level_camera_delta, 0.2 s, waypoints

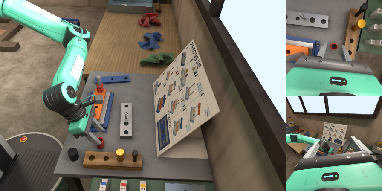R -311 259 238, 83 15 53, 55 -11 -83, 110. L -130 603 419, 45 89 -1, -2 1 -100, 46. Camera 671, 4 69 72, 100 -5 0

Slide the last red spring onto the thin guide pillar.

R500500500500500500500 L500515499499500500500
